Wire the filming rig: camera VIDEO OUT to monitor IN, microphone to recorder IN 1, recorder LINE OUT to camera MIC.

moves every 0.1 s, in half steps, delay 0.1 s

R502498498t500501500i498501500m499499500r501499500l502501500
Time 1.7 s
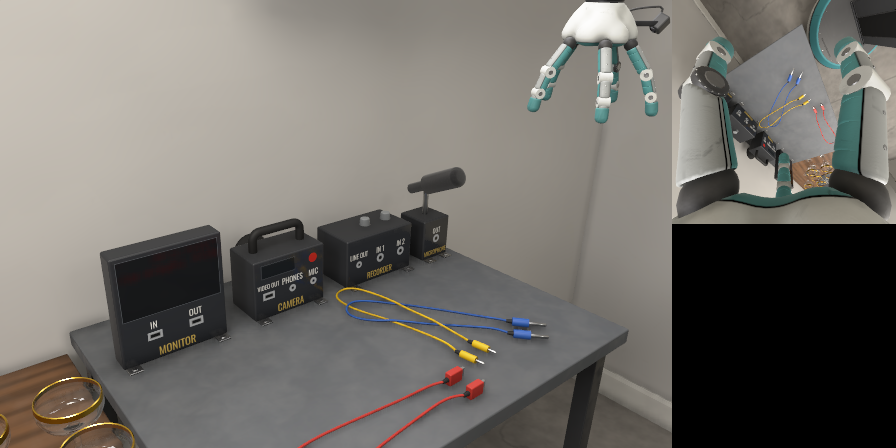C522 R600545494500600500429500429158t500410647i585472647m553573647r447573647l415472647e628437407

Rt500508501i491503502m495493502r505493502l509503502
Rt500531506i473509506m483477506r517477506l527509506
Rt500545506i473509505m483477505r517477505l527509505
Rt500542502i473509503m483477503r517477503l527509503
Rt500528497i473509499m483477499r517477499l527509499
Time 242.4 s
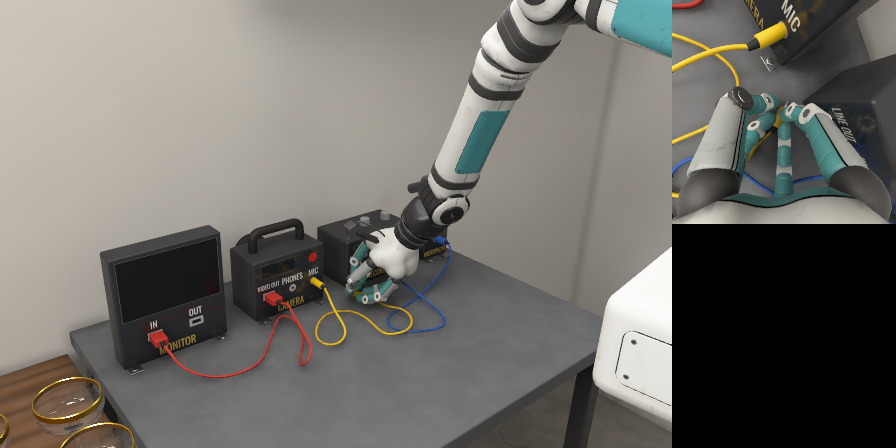C522 R513636508447581526564518575027t500476646i504499644m513518647r489516648l482494648e569499442

R503466496
R505468495
R503480496
hold
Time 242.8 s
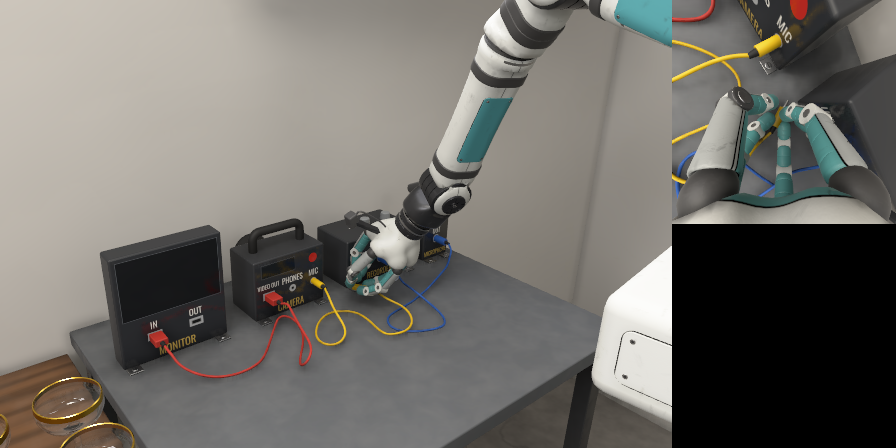C522 R513630507447581526564518575028t500476646i504499644m513518647r489516649l481494649e569494440

hold
hold
R506484497501506504500
R511470495505512509500
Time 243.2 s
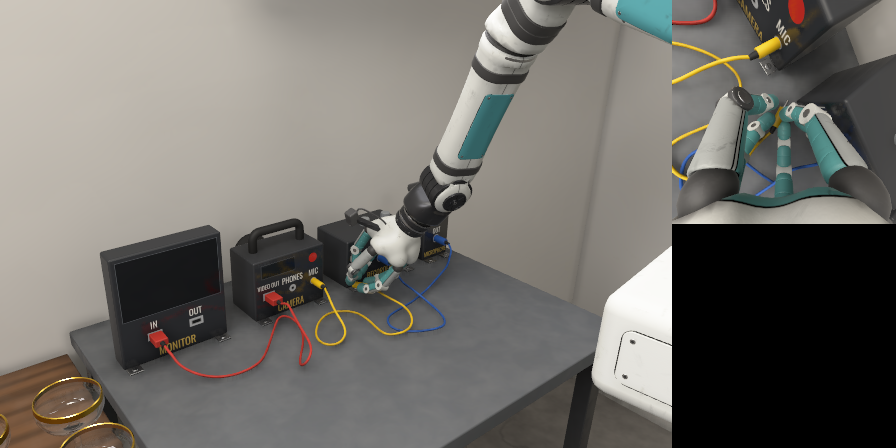C522 R513629507446580527565519574028t500476646i504499644m513518647r489516649l481494649e570493440

R515460494507516511500
R515456494507518511500
R516450502505522509500
R515442510505526507500
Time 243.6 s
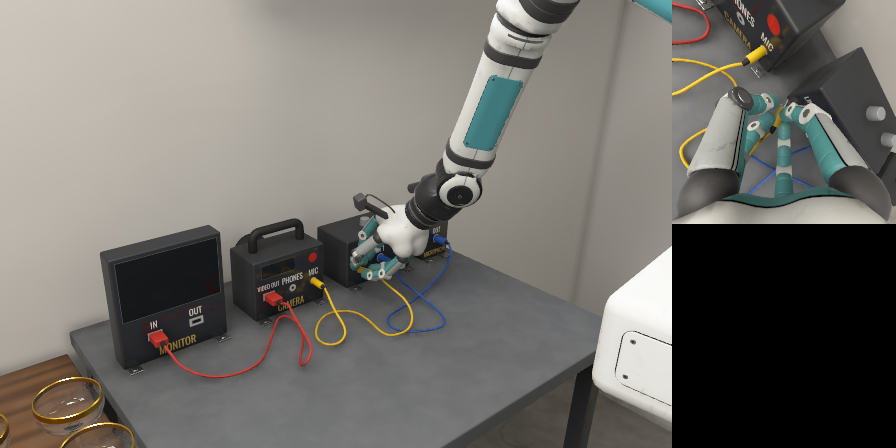C522 R516620507445574538573521565028t500476646i504499644m513518647r489516649l481494649e571484437

R512438518503528504500
R509442525502528502500
R497456536502524502500
R488474545500520500500
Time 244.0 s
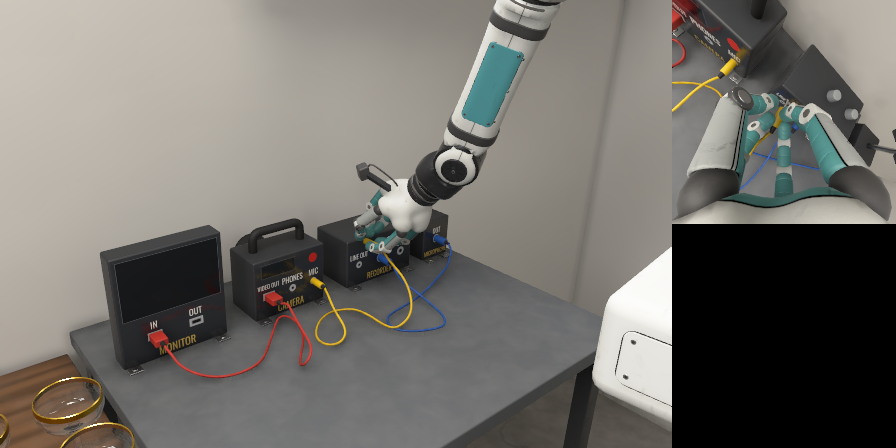C522 R518608513452572550584522550028t500476646i504499644m513518647r489516649l481494649e572477432

R482490544498516498500
R485498536498512498500
R491498521
hold
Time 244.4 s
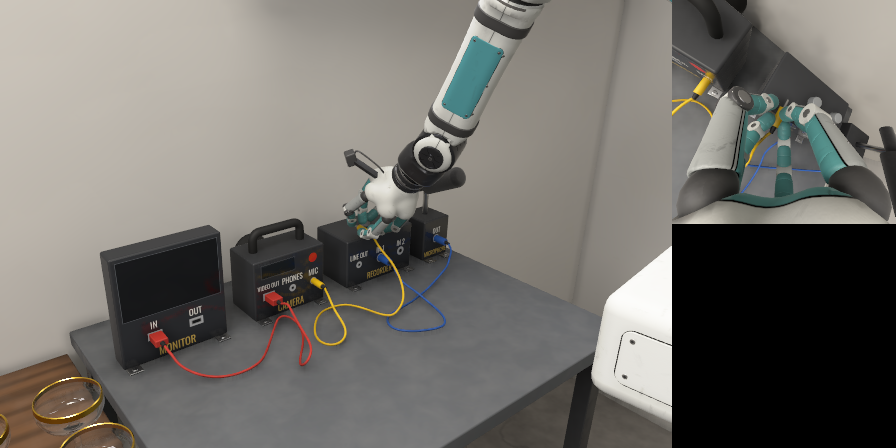C522 R514607521457573553588521542028t500476646i504499644m513518647r489516649l481494649e569480433

hold
hold
R500510500
R500522500
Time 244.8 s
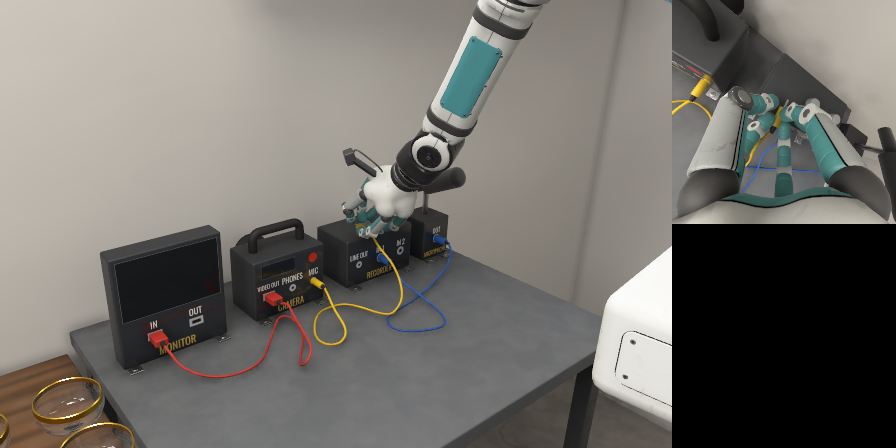C522 R514608521457573553588521542028t500476646i504499644m513518647r489516649l481494649e569480433

R500522500
R500512500
R502508498
R502510498
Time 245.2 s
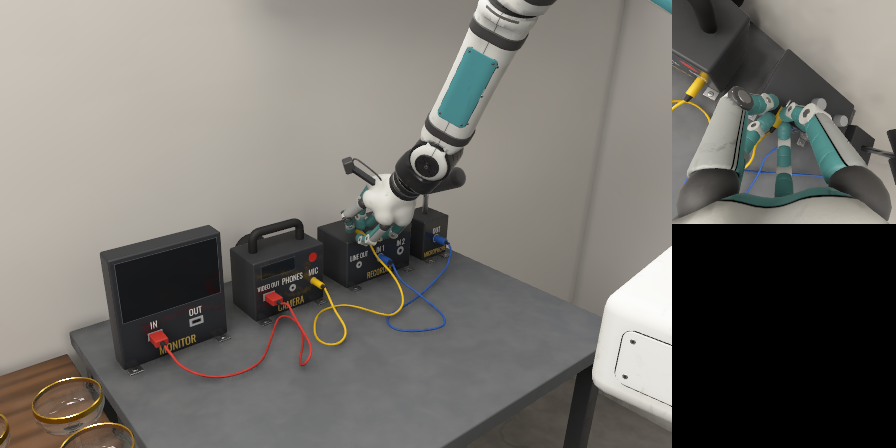C522 R514611522457573553588521542028t500476646i504499644m513518647r489516648l482494648e568483435

hold
Ri498500500r497497500l499505500
Ri497500499l498504500
Ri496501498
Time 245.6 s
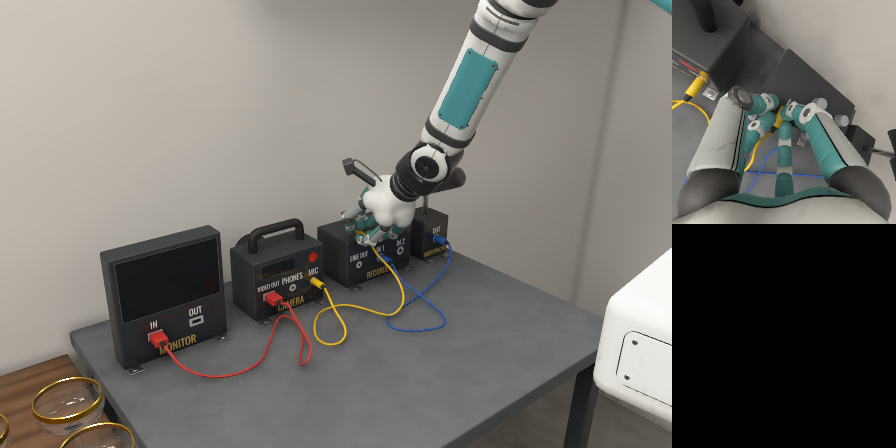C522 R514611522457573553588521542027t500476646i505498645m513518647r491516648l483493648e568483435

Ri495501497
Rl499504500
Ri500500499r498502500l497499500
hold
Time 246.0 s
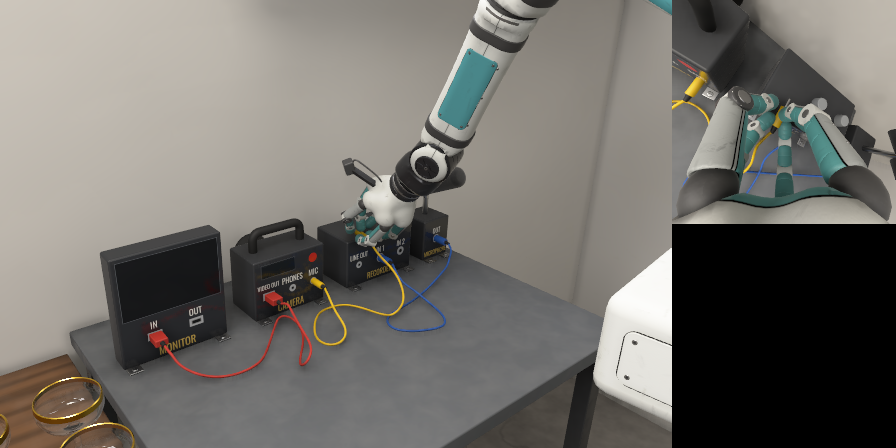C522 R514612522457573553588521542027t500476646i503499643m513518647r491515647l482493648e568483435

Ri503500501
Ri502501502r497502500
Ri501501501r496502501l495501501
Ri499501500r494502501l495502501
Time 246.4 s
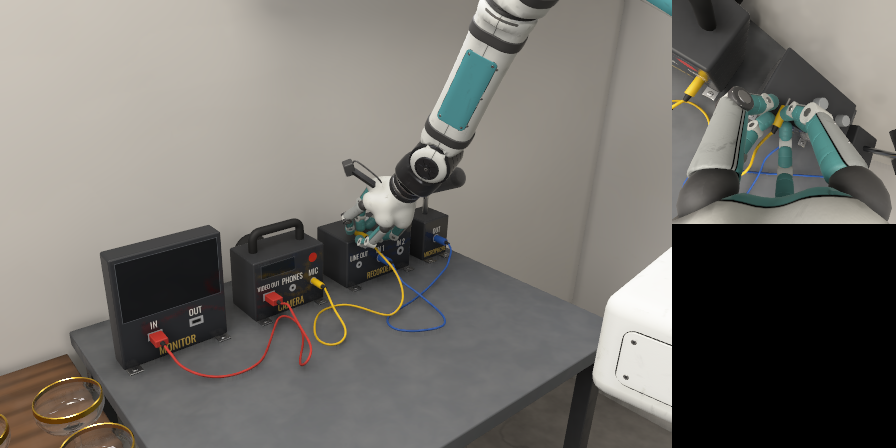C522 R514612522457573553588521542028t500476646i506499645m513518647r490517646l482492647e568484435

hold
Ri497500499r498502502l499499501
Ri496500498
hold
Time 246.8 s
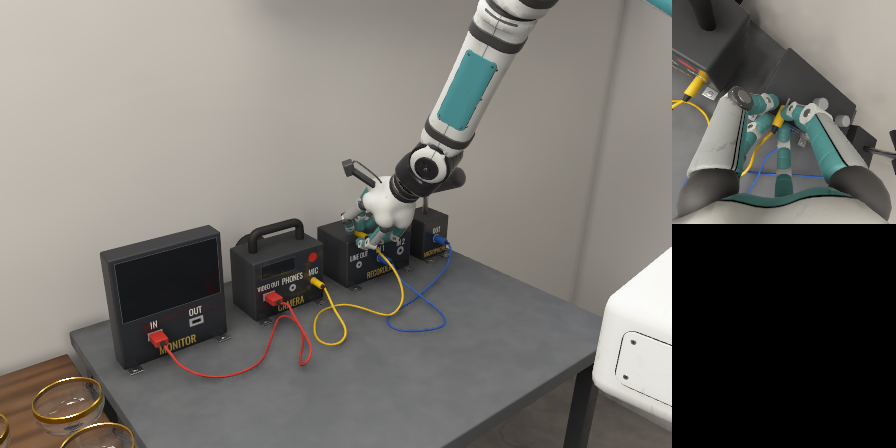C522 R514612522457573553588521542030t500476646i505499645m513518647r487519648l478492648e568484435

hold
hold
R504502497r502500499
R505502495
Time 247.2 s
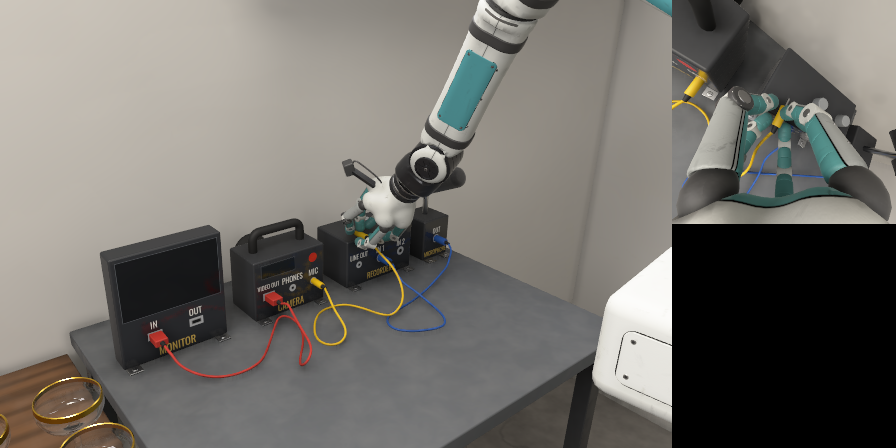C522 R514612522457573553588521542030t500476646i505498645m513518647r488519648l478492648e568484435

R505502493
Ri496500497r499500500
hold
R502502498
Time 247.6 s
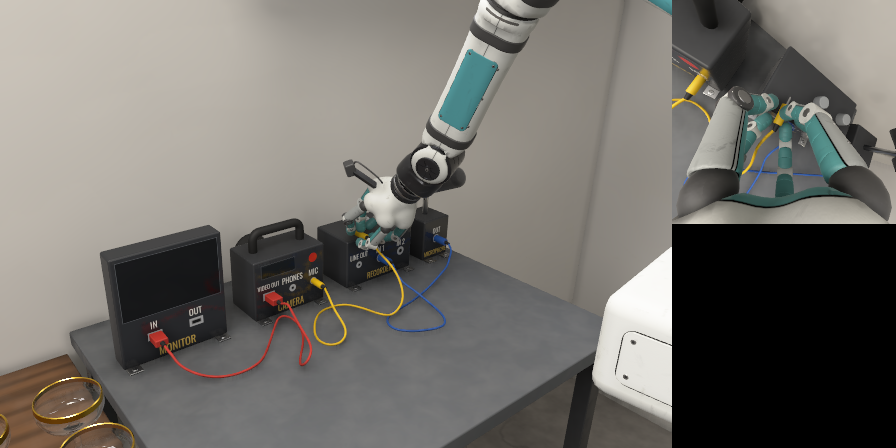C522 R515612521457573553588521542029t500476646i504497644m513518647r489519647l478492648e568483435

hold
hold
R503504496503500504500t500501500i506500503m499498500r501496499l505503498
R503506496509502507500t500505500m497496500r503494499l508504498
R504508497513502510500m497496500r503494499
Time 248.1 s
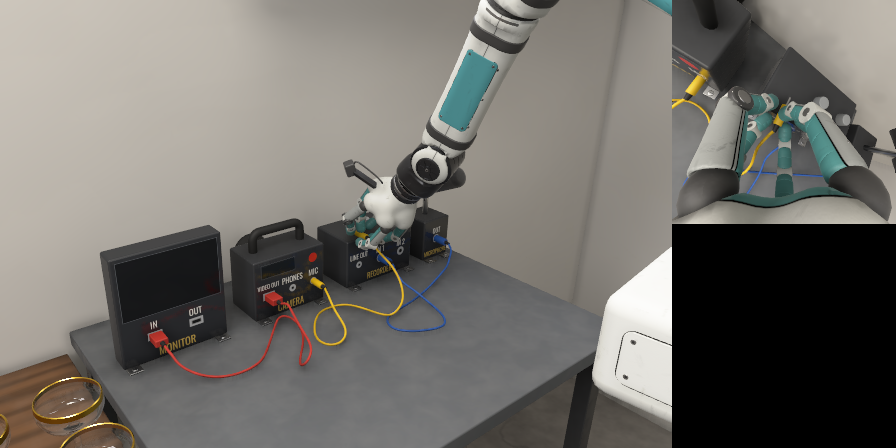C522 R515612521455571554588522543028t500476646i506497644m513517647r489517647l480493648e568484435

R503506496517502512500t500505500m497496499r500499499l501501499
R505506495517500512500t500505500m497497499
R504506497517500512500t500505500m498498500
R504506497516502514500t500505497i490503494m494492495r506490495l511504495
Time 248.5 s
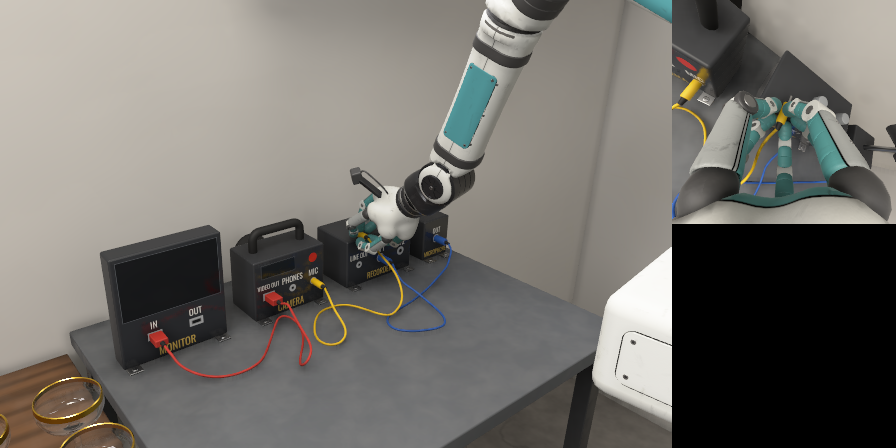C522 R515613521450561562586524545018t500483647i510497647m509513646r490516646l483494646e568487437

R504506497516502514500t500502497i492503495m496495496r505491496l510503496
R504506497515502512500t500502498i490503495m496495497r506491497l510503497
R502506498511500508500t500502499i489504495m497496498r505492497l510504496
R502504500507500505500t500503499i487505493m496495497r505491495l510504495
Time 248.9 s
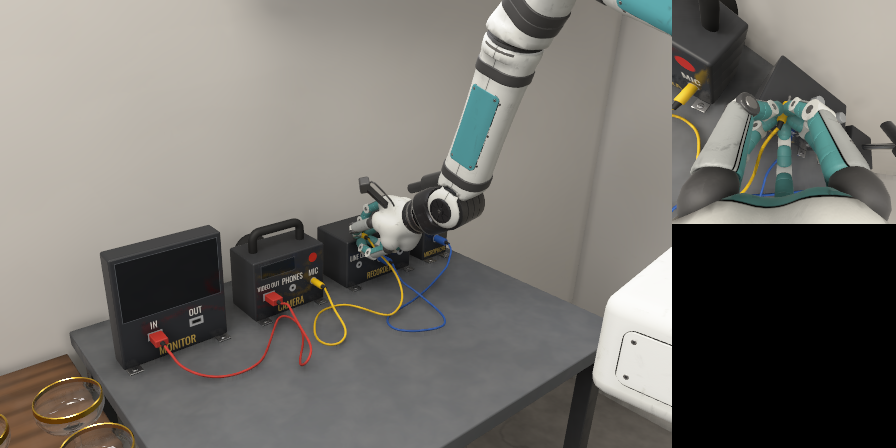C522 R515614520446549569584527547010t500486644i511496647m507509644r493512646l487495646e568492439

Rt500504498i485505492m495494496r505491494l511505494
Rt500504498i484506490m495493495r506490493l512505493
Rt500505497i483506489m494493494r506489493l513506492
Ri482507488m493492493r507489492l514506491
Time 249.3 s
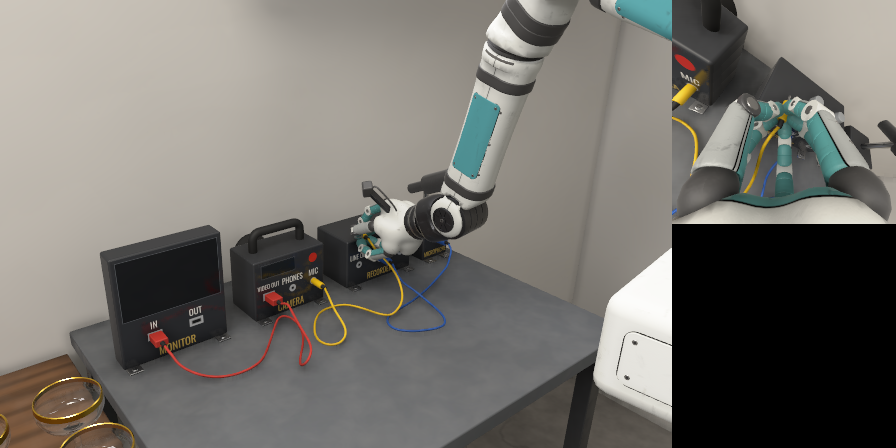C522 R515614520445546570584527547008t500487644i511496648m507508644r493511645l487494646e568492439

R500498500t500506497i481507488m492491493r507488492l515506491
R502494500t500506497i480508487m492491493r508487491l516507490
R502490500t500507496i479508486m492490492r509486490l517507489
R502488500t500507496i478508485m491489491r510485489l518507488
